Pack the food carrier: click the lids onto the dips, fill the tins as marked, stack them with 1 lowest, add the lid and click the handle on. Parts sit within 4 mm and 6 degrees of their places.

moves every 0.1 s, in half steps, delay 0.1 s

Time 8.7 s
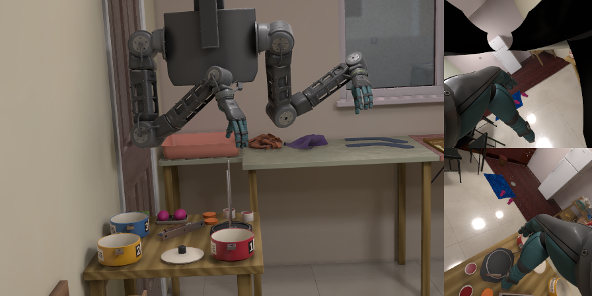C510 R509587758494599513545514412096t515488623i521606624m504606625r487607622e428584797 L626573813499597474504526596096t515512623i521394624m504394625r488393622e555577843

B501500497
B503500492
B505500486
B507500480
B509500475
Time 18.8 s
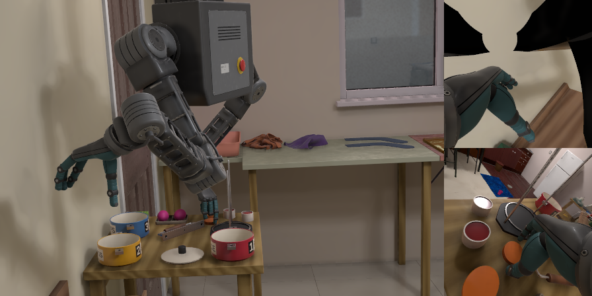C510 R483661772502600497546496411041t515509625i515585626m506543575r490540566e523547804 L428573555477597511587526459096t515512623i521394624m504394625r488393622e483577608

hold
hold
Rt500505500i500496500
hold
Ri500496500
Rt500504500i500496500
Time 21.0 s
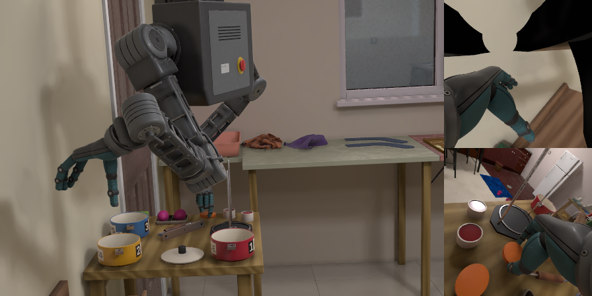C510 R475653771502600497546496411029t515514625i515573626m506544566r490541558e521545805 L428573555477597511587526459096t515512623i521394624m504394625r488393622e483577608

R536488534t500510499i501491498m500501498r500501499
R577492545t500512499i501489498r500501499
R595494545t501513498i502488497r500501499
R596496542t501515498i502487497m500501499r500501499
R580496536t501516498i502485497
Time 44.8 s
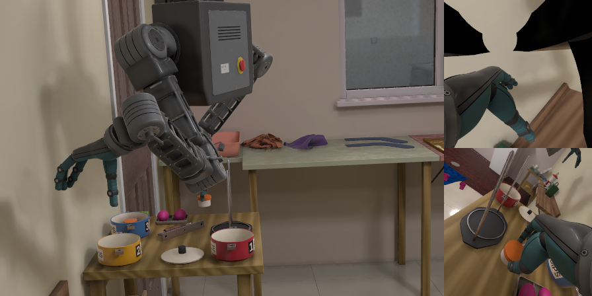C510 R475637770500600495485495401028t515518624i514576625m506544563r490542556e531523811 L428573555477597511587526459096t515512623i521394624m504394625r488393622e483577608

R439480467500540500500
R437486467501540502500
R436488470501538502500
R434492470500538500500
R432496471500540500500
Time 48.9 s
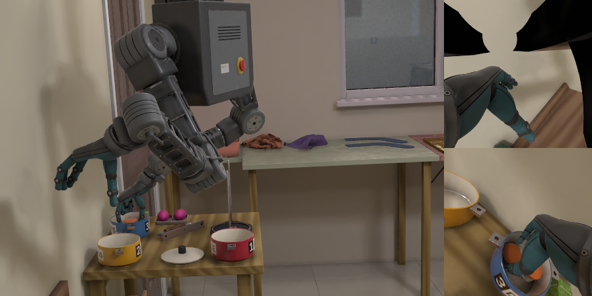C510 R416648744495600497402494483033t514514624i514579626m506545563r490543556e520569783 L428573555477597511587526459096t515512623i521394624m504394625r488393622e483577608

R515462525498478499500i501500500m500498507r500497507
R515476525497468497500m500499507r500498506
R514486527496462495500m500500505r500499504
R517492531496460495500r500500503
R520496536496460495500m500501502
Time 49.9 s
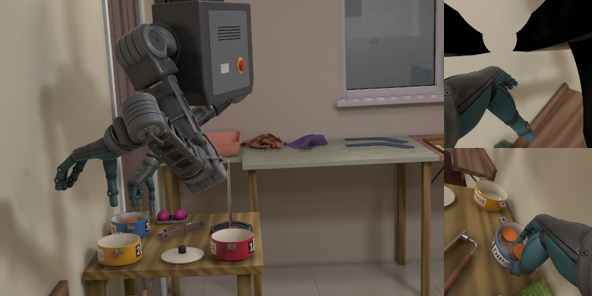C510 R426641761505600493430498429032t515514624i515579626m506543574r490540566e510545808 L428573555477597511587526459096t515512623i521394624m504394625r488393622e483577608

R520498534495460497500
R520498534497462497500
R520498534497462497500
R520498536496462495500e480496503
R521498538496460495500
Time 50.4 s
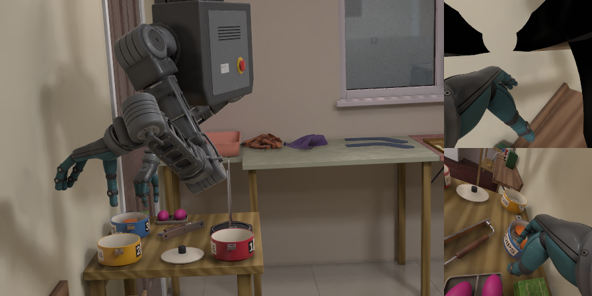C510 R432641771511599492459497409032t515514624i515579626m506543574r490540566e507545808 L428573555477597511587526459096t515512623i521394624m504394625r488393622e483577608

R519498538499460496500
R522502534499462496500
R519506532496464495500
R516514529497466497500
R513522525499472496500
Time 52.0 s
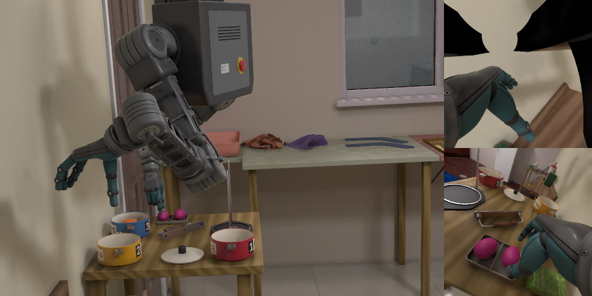C510 R438653782518598496495496400041t515509624i515585626m506543574r490540566e495553802 L428573555477597511587526459096t515512623i521394624m504394625r488393622e483577608

R500526500
R500514500
hold
hold
hold
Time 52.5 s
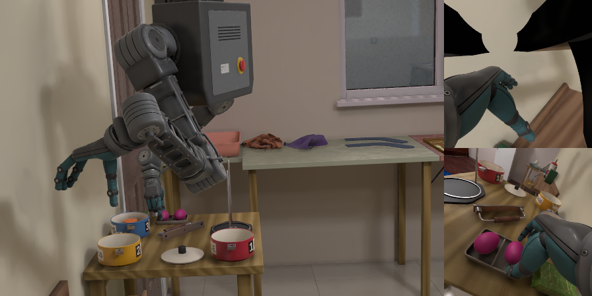C510 R439658782518598496495497400041t515508624i515586626m506543574r490540566e493554801 L428573555477597511587526459096t515512623i521394624m504394625r488393622e483577608

hold
Rt501507500i500496500
hold
Rt500506500i500496500
Rt500499500i500495500
hold
Rt500503500i500497500
Rt500509499i500495499m500500497r500500498
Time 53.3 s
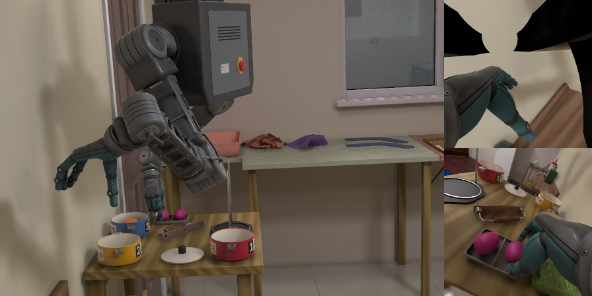C510 R439658782518598496495497400034t515512624i515580626m506543574r490540566e493554801 L428573555477597511587526459096t515512623i521394624m504394625r488393622e483577608

Rt500510499i500494499r500500497
Rt501510499i501492499m500500497
R500494500i501491499m500500497r500500497
R500488492m500500497r500500497
R501482479t500509499m500500497
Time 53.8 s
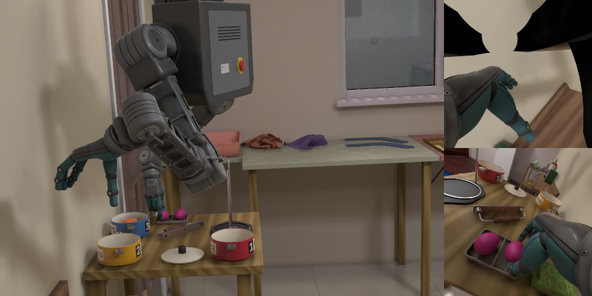C510 R439657782518598496495497400032t515515624i515580625m506544569r490540561e494554801 L428573555477597511587526459096t515512623i521394624m504394625r488393622e483577608

R502472456500498500500m500500497r500501497e512484513
R504460432500496500500e517478516
R503450418500496500500m500500497r500501497e517480516
R502448408500496500500
R499450403
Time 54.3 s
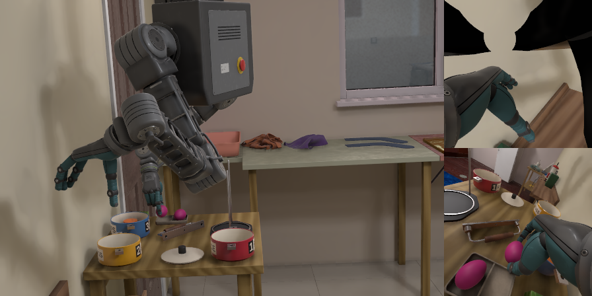C510 R439646764518598497498497400032t515515624i515580625m507544565r490542557e498550805 L428573555477597511587526459096t515512623i521394624m504394625r488393622e483577608

R494456400500496500500m500501498r500501499
R489462397
R480470396498496501500
R474478395498496501500e454522477
R468486397500496500500
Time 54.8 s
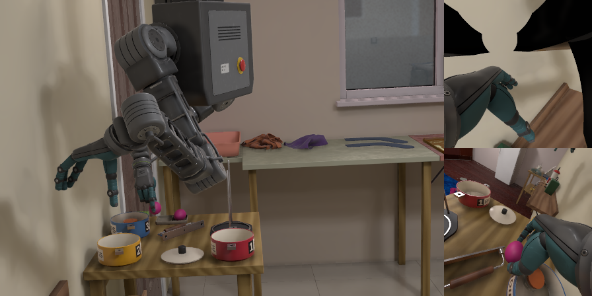C510 R435637737518598497501496400033t515515624i515580625m507545563r490542556e492553802 L428573555477597511587526459096t515512623i521394624m504394625r488393622e483577608

R464492398500496500500
R463498396500496500500
R460500397500496500500
R458500398500496500500
R461500401498496501500
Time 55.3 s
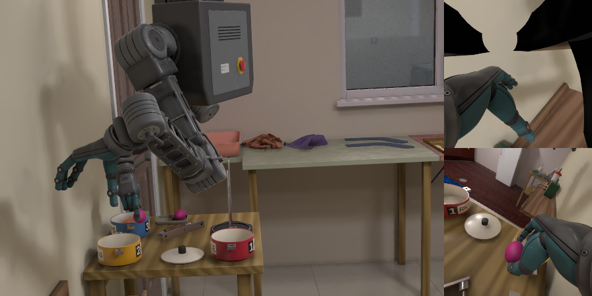C510 R425636710519598498505497400033t515515624i515580625m507545563r490542556e476561788 L428573555477597511587526459096t515512623i521394624m504394625r488393622e483577608

R464500406e440518440
R472508427501498502500
R482520457501498502500
R493522483500498500500
R499512498
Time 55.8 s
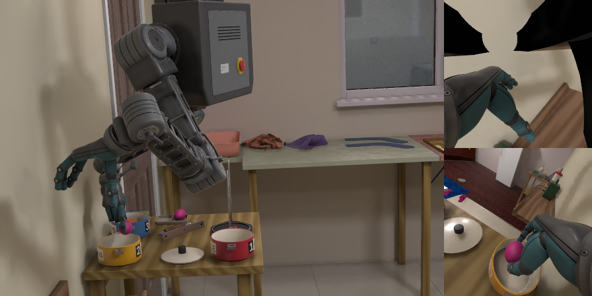C510 R419640694519598498507496400033t515515624i515580625m507545563r490542556e466565777 L428573555477597511587526459096t515512623i521394624m504394625r488393622e483577608

hold
hold
hold
R499516498498498501500
R499534498496494499500
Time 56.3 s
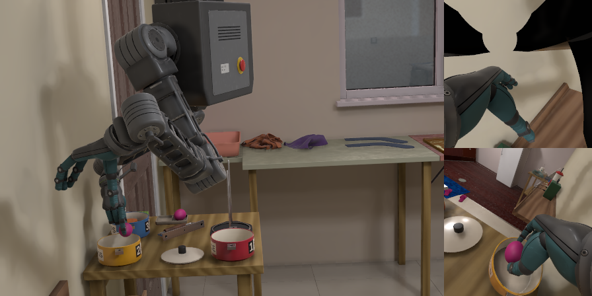C510 R419641694518598497508496400033t515515624i515580625m507545563r490542556e466566776 L428573555477597511587526459096t515512623i521394624m504394625r488393622e483577608

R501550498t502510499r500501500
R499558498
R500552500
R500536500
R500524500
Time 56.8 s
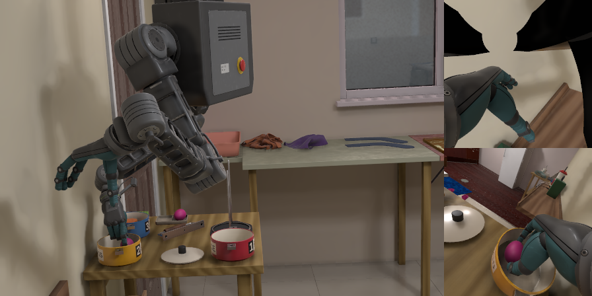C510 R419654693519598496510494401033t516515624i515580625m507545563r490543556e466569769 L428573555477597511587526459096t515512623i521394624m504394625r488393622e483577608

R498518501
R500510500
R500504500
R500500500
hold
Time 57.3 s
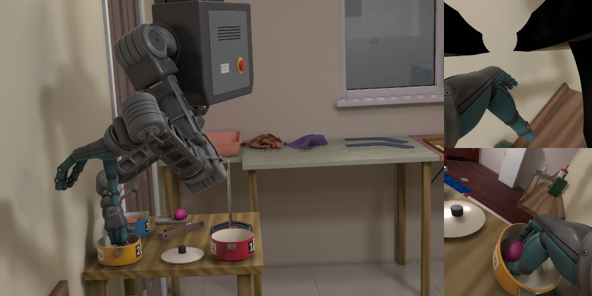C510 R419656693519598497510495401033t516515624i515580625m507545563r490543556e466570768 L428573555477597511587526459096t515512623i521394624m504394625r488393622e483577608

Rt500507500i501494500
Rt500502500i500498500
R500498500t500499500i500501500
Rt500497500i500503500
R500496500i500502500
R500480500501502502500
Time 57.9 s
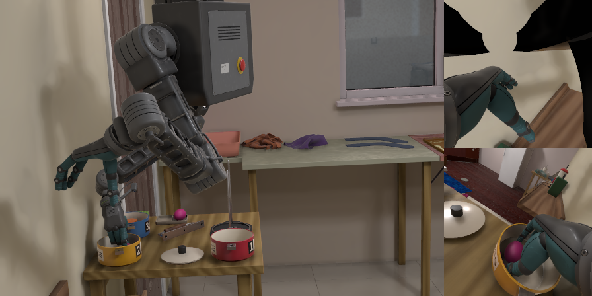C510 R419656693519598497510495401036t516513624i515582625m507545563r490543556e466570768 L428573555477597511587526459096t515512623i521394624m504394625r488393622e483577608

R501460502501504504500t500499500m500499505r500498504
R506432507500508506500m500500506r500497506
R512412515500510508500m500500506r500497507e523472570
R527410538501512512500t499499500m500500506r500499505
R542424561503514512500m500499505r500500504
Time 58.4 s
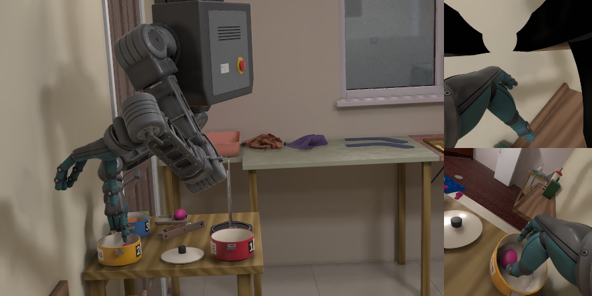C510 R420640695513599496504495400037t516511624i515583625m507544569r490540563e472564783 L428573555477597511587526459096t515512623i521394624m504394625r488393622e483577608

R557452580501516510500
R562478591500514508500
R562498597500512508500m500500501
R556506601500510508500
R551514602500510508500
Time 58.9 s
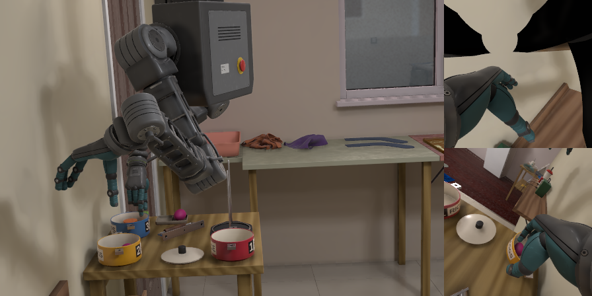C510 R434632718503600496492497400037t515511624i515583625m506543574r490540566e496553802 L428573555477597511587526459096t515512623i521394624m504394625r488393622e483577608

R545520604503512510500
R539524605503512510500
R535528607500512508500
R529532608500512508500
R527532607501510510500
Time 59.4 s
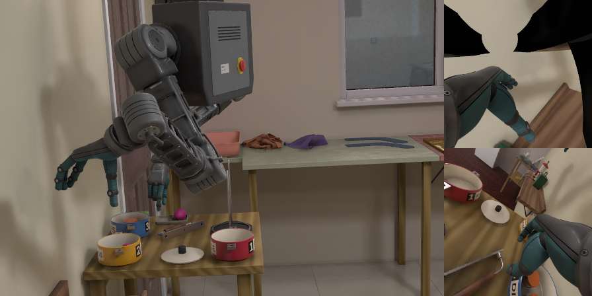C510 R445637746494600498481497402037t515511624i515583625m506543574r490540566e515541809 L428573555477597511587526459096t515512623i521394624m504394625r488393622e483577608

R529532606501510510500
R527532607500512508500
R526530603500512508500e524478504
R523528593503510510500
R517522572502506508500
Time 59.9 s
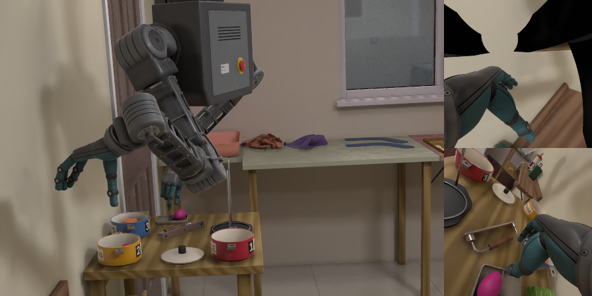C510 R452646774486599500472496404037t515511624i515583625m506543574r490540566e523534810 L428573555477597511587526459096t515512623i521394624m504394625r488393622e483577608

R513514548501504504500
R504506522
R502502508
hold
hold
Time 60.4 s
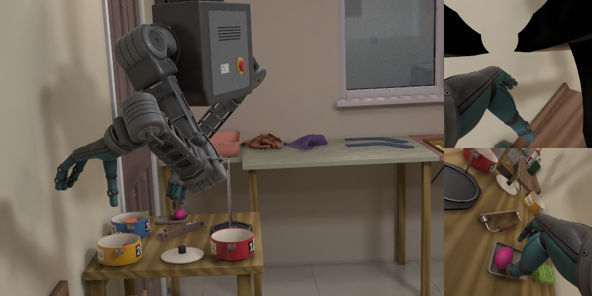C510 R454648783483599501469496405037t515511624i515583625m506543574r490540566e524534810 L428573555477597511587526459096t515512623i521394624m504394625r488393622e483577608

R500512500500510500500t500497500i500503500
R501524502502518499500
R501532502502514499500
R499532502
R498530501
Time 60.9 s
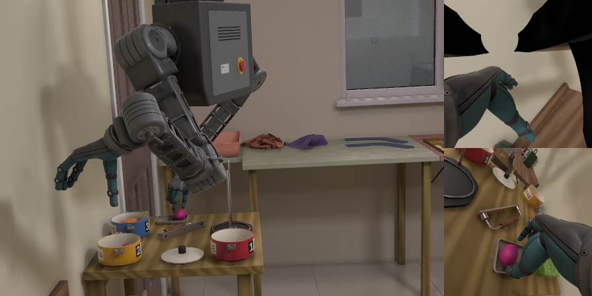C510 R454654783484599503461497408041t515508624i515586625m506543574r490540566e524538809 L428573555477597511587526459096t515512623i521394624m504394625r488393622e483577608

R500526500
R502516499
hold
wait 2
Rt500505500i500495500
hold
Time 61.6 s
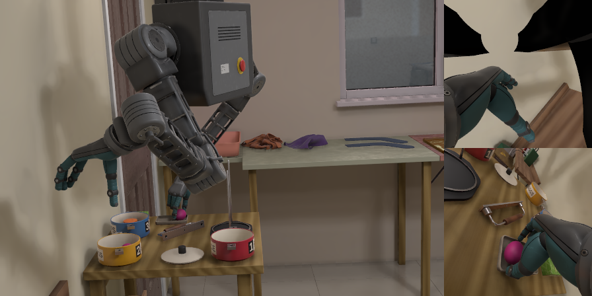C510 R454658783484599503461497408041t515508624i515585625m506543574r490540566e523541807 L428573555477597511587526459096t515512623i521394624m504394625r488393622e483577608

Ri500495500
Rt500504500i500495500
Ri500495500
Rt500499500i500499500
Rt501504500i501496500m500500499r500500499
Rt501509499i501492499m500500497r500500497
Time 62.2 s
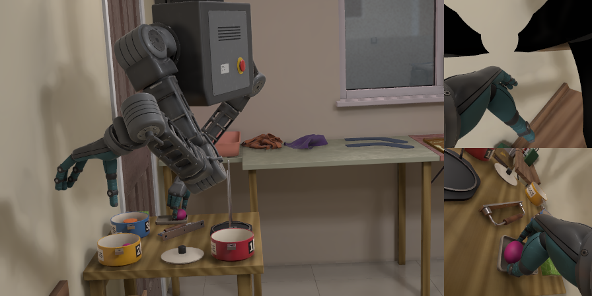C510 R454658783484599503461497408034t515512625i515579625m506543574r490540566e523541807 L428573555477597511587526459096t515512623i521394624m504394625r488393622e483577608

hold
R500498500t500509499i500491499m500500497r500500497
R499492498t500509499m500500497r500500497
R494486487500498500500m500500497
R488480470500494500500i501491499m500500497r500500497
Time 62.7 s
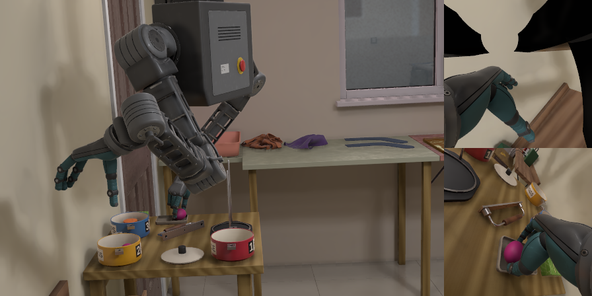C510 R454656782484599503462497408032t515514624i515578625m507543569r490540561e523540808 L428573555477597511587526459096t515512623i521394624m504394625r488393622e483577608

R479468446500490500500
R474456428500488500500m500500497r500501497e484484511
R469450417500486500500e478488510
R466450414500484500500m500500497r500501498e475496507
R463454409500484500500e470508504
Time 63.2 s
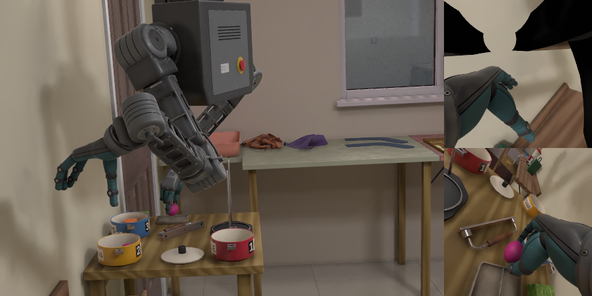C510 R447645764483599501473497404032t515514624i515578625m507543565r490541557e519537810 L428573555477597511587526459096t515512623i521394624m504394625r488393622e483577608

R460458407500484500500
R458464406500484500500m500501499r500501499
R454472407500484500500
R451480405500484500500
R448486406500484500500
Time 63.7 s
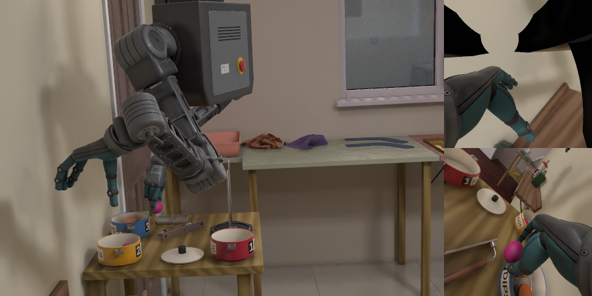C510 R435637739483599499487497401033t515514624i515578625m507544563r490543556e507545808 L428573555477597511587526459096t515512623i521394624m504394625r488393622e483577608

R445492405500484500500
R446496407500484500500
R444498408500484500500e415540455
R444498408500484500500
R444498408500484500500
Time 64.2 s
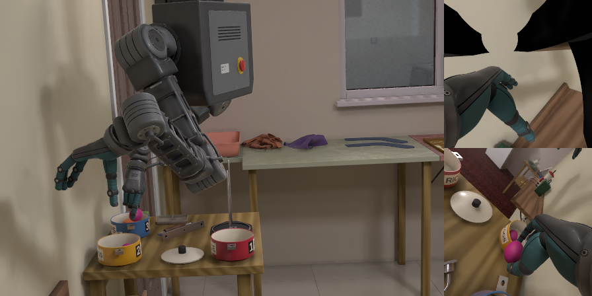C510 R420636714483599496502497400033t515514624i515578625m507544563r490543556e486557797 L428573555477597511587526459096t515512623i521394624m504394625r488393622e483577608

R446500407500484500500
R447500411500486500500
R451502420500486500500
R469514448500488500500
R485524475498492501500
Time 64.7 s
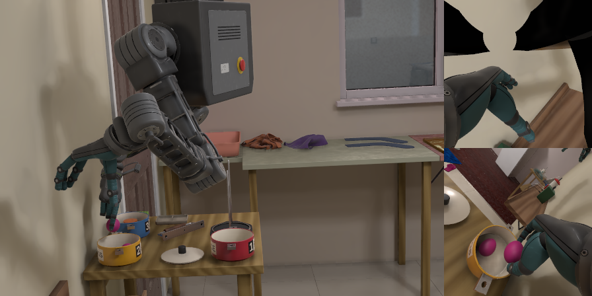C510 R408637693484599494515496401033t515514624i515578625m507544563r490543556e468563780 L428573554477597511587526459096t515512623i521394624m504394625r488393622e483577609

R498520494
R499506498
hold
hold
R499512496501492502500
R498528492501486502500
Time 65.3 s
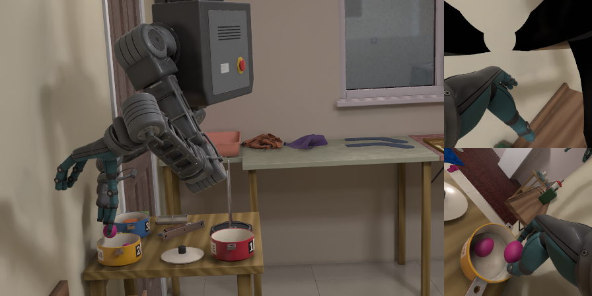C510 R407640692484599493517496402033t515514624i515578625m507544563r490543556e467565778 L428573555477597511587526459096t515512623i521394624m504394625r488393622e483577608

R498548492500488500500
R499560496
R500556500
R500540500
R498526501
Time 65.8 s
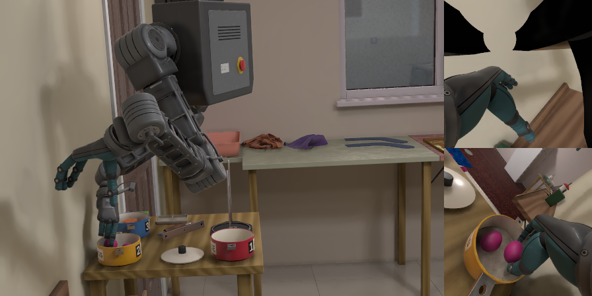C510 R407653691485599492523496403033t515514624i515578625m507544563r490543556e466568770 L428573555477597511587526459096t515512623i521394624m504394625r488393622e483577609

R501520502
R501512502
hold
hold
hold
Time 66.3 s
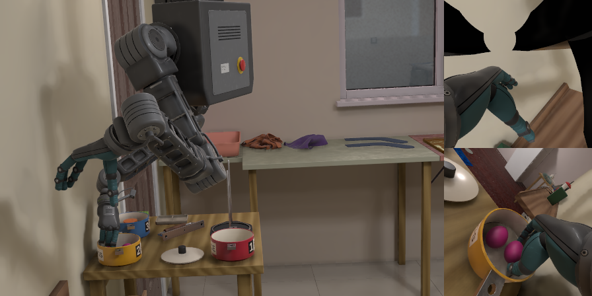C510 R407656691484598492523496403033t515514624i515578625m507544563r490543556e466569769 L428573555477597511587526459096t515512623i521394624m504394625r488393622e483577609

Rt499506499i501493499
R499498502t500502500i500498500
Rt500499500i500501500
R501496502t501497500i500504500
R502482499e494490516
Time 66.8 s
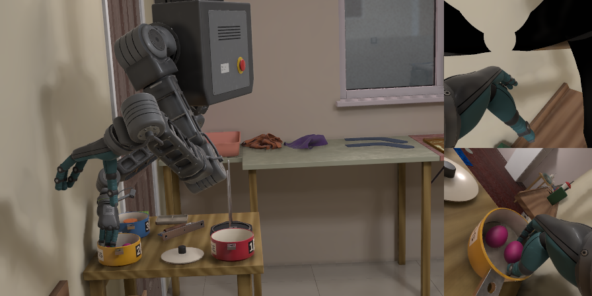C510 R407656691484598492523496403035t515512624i515580625m507544563r490543556e466569769 L428573555477597511587526459096t515512623i521394624m504394625r488393622e483577608

R503460503t500498500e495484528
R512436513m500500502r500499502
R528422528t500501500m500499506r500499505
R549432549499504496500t500501500m500498507r500499506
R564452568498508494500m500499507r500499506
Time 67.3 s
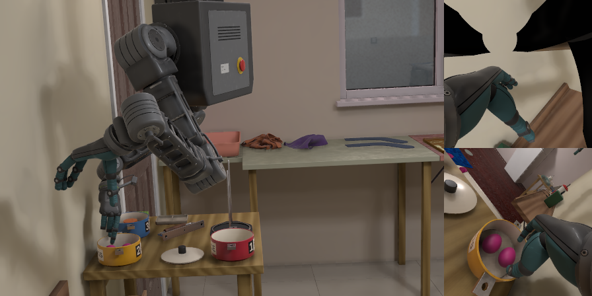C510 R411642695484598492523496403038t515510624i515582625m507543567r490541559e470563783 L428573555477597511587526459096t515512623i521394624m504394625r488393622e483577608

R575478579496508493500m500500505r500499505
R578494582496506493500
R570502589496506493500m500501502r500500502
R559502596496508495500r500500501e571458555
R541504605496508493500
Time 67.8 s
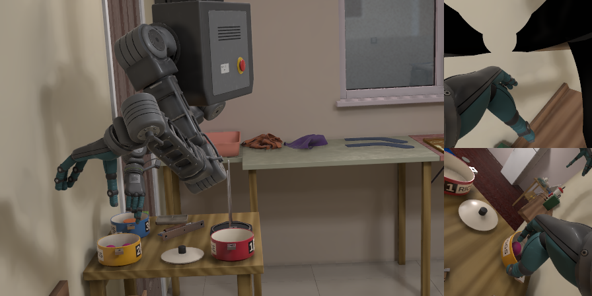C510 R430637717489599490516492402037t515511624i515582625m507543574r490540565e491555800 L428573555477597511587526459096t515512623i521394624m504394625r488393622e483577608

R522504610496508493500
R499506612496506493500
R483506612496506495500
R468504610496508495500
R463504607496508495500
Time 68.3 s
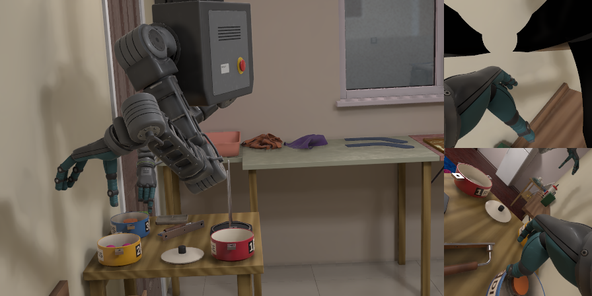C510 R432639746494599488509488401037t515511624i515582625m507544574r490540566e499548806 L428573555477597511587526459096t515512623i521394624m504394625r488393622e483577608

R459506609496506495500
R459506609498506494500
R459506607498506494500e461500494
R460506606498508494500e452500492
R461506602496508495500
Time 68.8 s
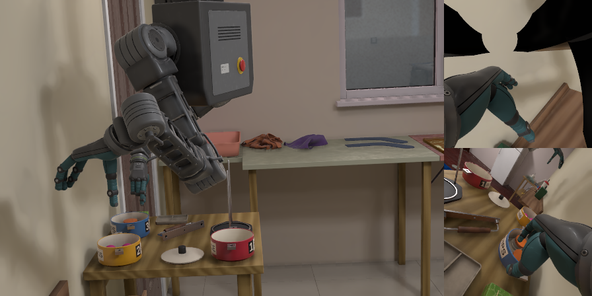C510 R422641774498599485502485401037t515511624i515582625m507544574r490540566e491548805 L428573555477597511587526459096t515512623i521394624m504394625r488393622e483577608

R465510592498506494500
R476518565499504496500
R488526532
R499522511
hold
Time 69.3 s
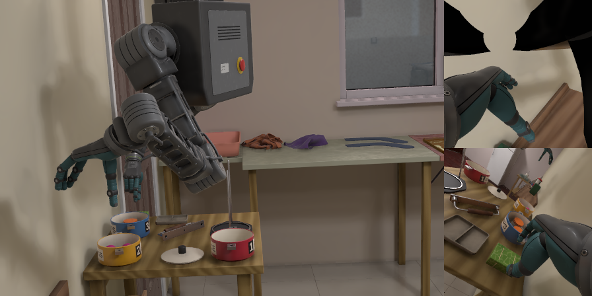C510 R415645791500599483498483402037t515511624i515582625m507544574r490540566e479551799 L428573555477597511587526459096t515512623i521394624m504394625r488393622e483577609

hold
hold
Ri500501500
Rt500497501i500504501m499500504r500500501
Rt500491501i502511501m499501520r500498514
Rt500483500i504516500m498528544r498510539
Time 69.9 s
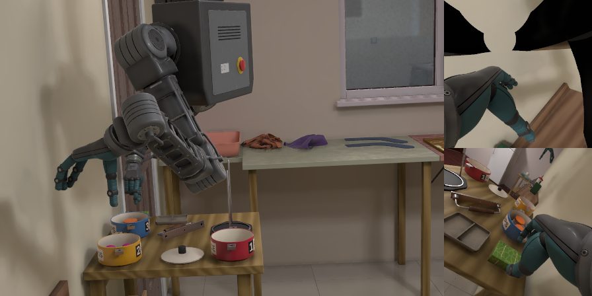C510 R416645791500599484498484401041t515509625i515585626m506543577r490540567e479551799 L428573555477597511587526459096t515512623i521394624m504394625r488393622e483577608

Rt500481498i505515499m498554544r497547553
Ri504511499m499552527r496564539
Ri502507498m500536506r499547515
Ri501503499m500516500r501524500
Rr501511498
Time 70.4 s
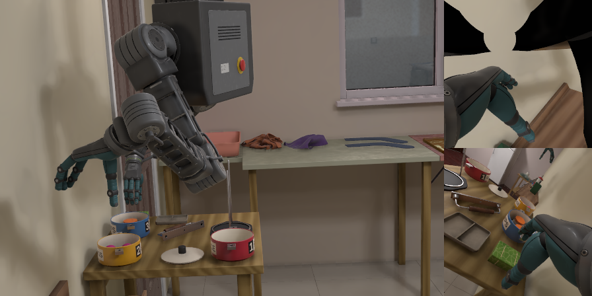C510 R416645791500599484498484401096t515489623i521603625m504601626r487598623e479551799 L428573555477597511587526459096t515512623i521394624m504394625r488393622e483577608

Rt500502501i500501500m500501500r501505498
R499510502t500501501r500502499
R499524504
R501534502502500499500
R501540502t500499500
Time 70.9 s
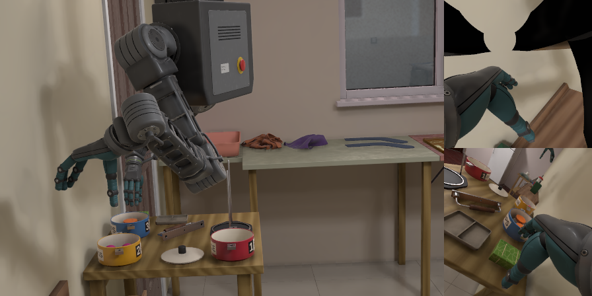C510 R415649792501599484497484401096t515490623i521604625m504605625r487606622e476553796 L428573555477597511587526459096t515512623i521394624m504394625r488393622e483577608

R501540502
R498536501
R499534502
R499530502
R499520498
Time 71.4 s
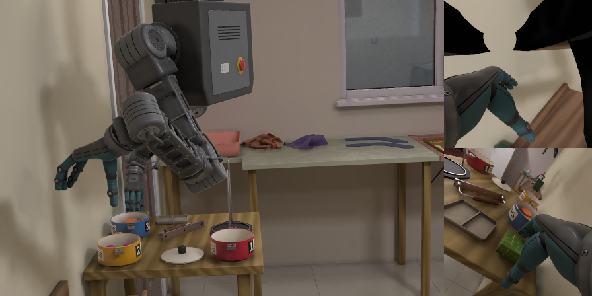C510 R416658793501599484497484401096t515489623i521604625m504605625r487606622e465557786 L428573555477597511587526459096t515512623i521394624m504394625r488393622e483577609

hold
R501502502502502499500
R499500502
R500500500500500500500
hold
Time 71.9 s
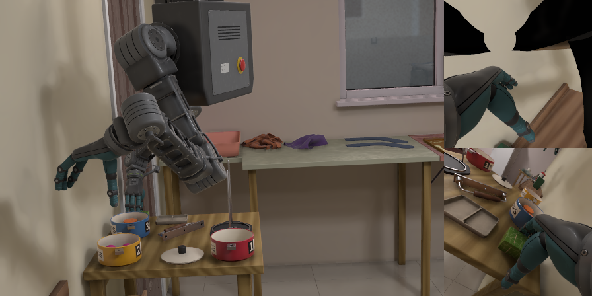C510 R416660792501599485497485401096t515489623i521604625m504605625r487606622e464558785 L428573555477597511587526459096t515512623i521394624m504394625r488393622e483577609

Rt500501500i500499500m500499500r500499500
Rt500511501i500487501m500488500r500488500
Rt500513501i500486501
Rt500513500i500489500m500489500r500488500
Rt500504501i500499500m500499500
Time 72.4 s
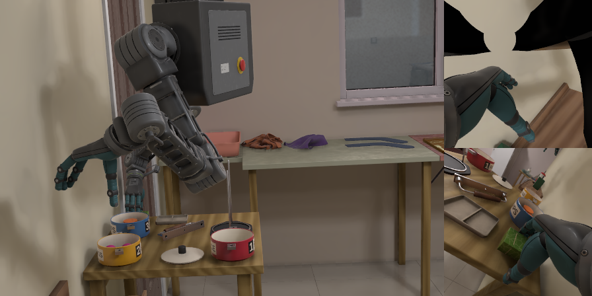C510 R416660792501599485497485401077t515500625i521592626m504594625r487595622e464558785 L428573555477597511587526459096t515512623i521394624m504394625r488393622e483577608

Rt501518500i500491500m500494500r500493500
Rt500507500i500498500m500498500
Rt501520498i500490500m500494500r500496500
Rt499493500i500501500m500498500r500501500
Rt500491500m500499500r500501500
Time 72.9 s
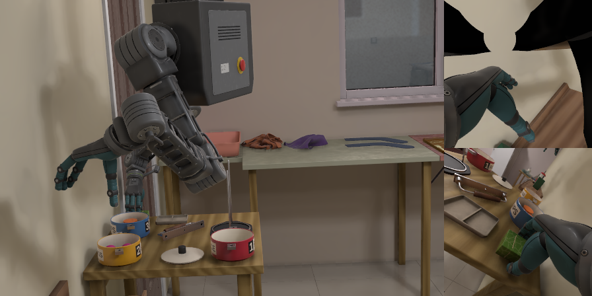C510 R416660792501599485497485401052t516519624i521584626m504587626r487587622e464558785 L428573555477597511587526459096t515512623i521394624m504394625r488393622e483577608

Ri500504499
hold
hold
Rt500506500i500492501m500493500r500493500
Rt500511500i500487501m500488500r500488500
